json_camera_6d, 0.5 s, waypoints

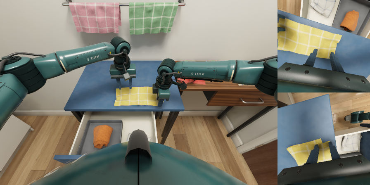R 108 46 602, -1 66 75, 1 75 -66, 33. L -69 -31 586, 0 67 74, -100 4 -3, 42. Base. Head 0 48. Camera 666, 0 -67 -74
{"right": {"position": [0.108, 0.046, 0.602], "rotation": [1.000, 0.001, 0.011, 0.006, 0.749, -0.663], "gripper": 0.033}, "left": {"position": [-0.069, -0.031, 0.586], "rotation": [0.053, 0.743, -0.667, -0.999, 0.040, -0.034], "gripper": 0.042}, "base": [0.000, 0.000, 0.000], "head": [-0.002, 0.838]}

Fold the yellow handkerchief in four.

{"right": {"position": [0.107, 0.047, 0.604], "rotation": [1.000, 0.001, 0.010, 0.006, 0.747, -0.665], "gripper": 0.017}, "left": {"position": [-0.069, -0.031, 0.586], "rotation": [0.053, 0.743, -0.667, -0.999, 0.040, -0.034], "gripper": 0.042}, "base": [0.000, 0.000, 0.000], "head": [-0.002, 0.837]}
